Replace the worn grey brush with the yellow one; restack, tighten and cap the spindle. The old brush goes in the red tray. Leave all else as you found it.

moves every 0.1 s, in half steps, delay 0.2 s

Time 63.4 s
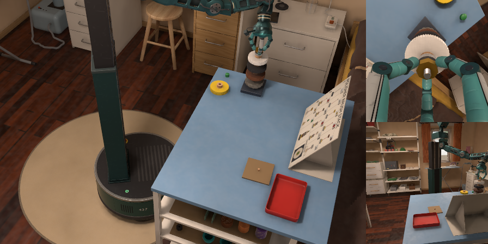C545 R597826702500600500503500600034t500475652i522513653m478513652e534767700

R500500498500396498500t500519491i475485485m523487487
R500500498500390498500t500518491i477486486m521488488
R500500498500390500500t500521490i474484484m524486486
R500500498502390500500t500523488i471483481m527484483
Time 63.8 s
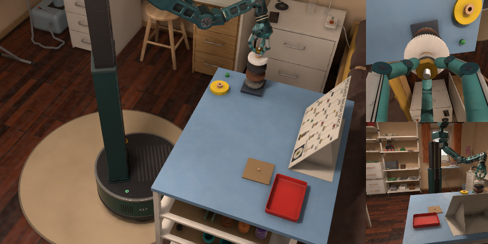C545 R597826702500600500432500573030t500477651i520512652m480511651e522787696

R502500498502400498500t500524487i470482479m529483481
R502500498500440498500i470482479
R502500498500480498500i470482479m528483481
R502500498502496500500
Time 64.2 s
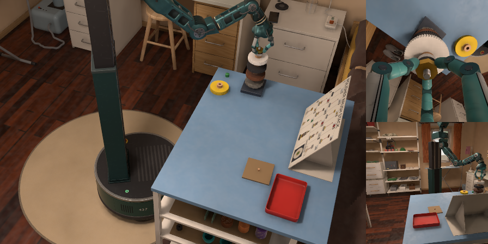C545 R597826702500600500400500508029t500477651i520512651m480511651e518792690

hold
hold
Rt500517492i478486487m521488488
R502500498500510500500t500505498i493496497m507496497
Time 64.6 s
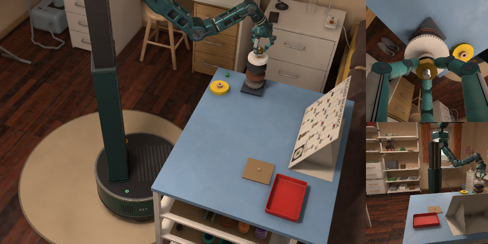C545 R596826702500600500400500503029t500477651i520512651m480511651e518792690

R502500498500550502500t500499500i501500500m499500500
R502500498502590502500t500499500
R502502500500608500500t500499500i502501500m499501500
R502502500500612500500t500498500i502501500m499500500
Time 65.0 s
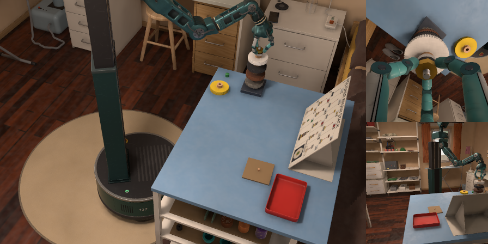C545 R597826702500600501407499537034t500475651i522512652m478513651e520790693

R502502500500612500500t500495500i505503500m497502500
R500502500498608502500t500493500i505503500m495503500
R500500500498594502500t500495501
R502500502500580500500i502501501m497502501
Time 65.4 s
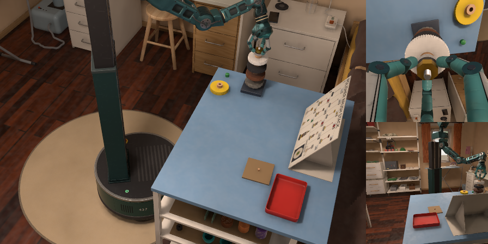C545 R597826701500600501465499594042t500470652i525515652m475514652e528778699

R502502502500570500500i501501501
R500502500500544500500
hold
hold
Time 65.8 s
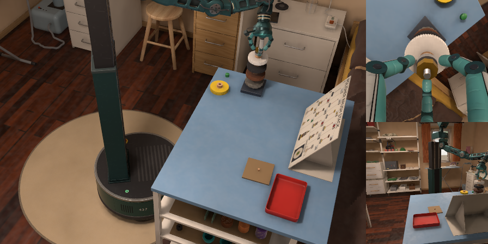C545 R597826702500600500512500599048t500468652i528516653m472516652e535765700

hold
R502502500t500506500i495497500m505497500
R502502500500498500500t500511500i490494500m510494500
Rt500512500i490494500m511494500
R502502500500492500500t500505499i493496498m506496498
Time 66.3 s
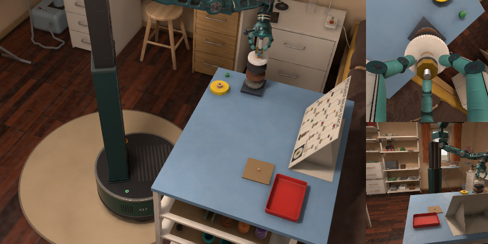C545 R597826702500600500514500599043t500471653i526515653m474515653e536763700

R504502502500468500500t500509495i487492493m512493493
R502504502500442500500t500516491i478487486m520488487
R502502500500426500500t500518491i477487486m521488487
R502500500500410500500i478487487m520488489
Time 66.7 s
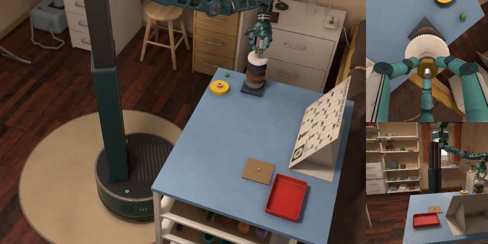C545 R597826702500600500497500600031t500476652i521512653m480512652e532771700

R502500500500398498500
R500500500500392498500
R500500500500390498500
R500500500500388500500
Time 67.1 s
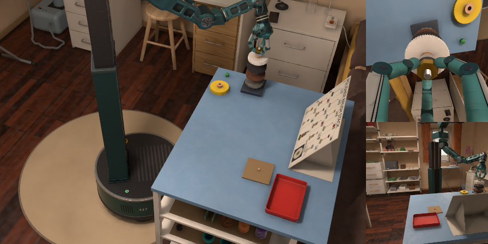C545 R597826701499600500442499581030t500477652i520512652m480512651e525783697

R500500500500398498500
R500500500500436498500
hold
Rt500514494i482489490m517490491
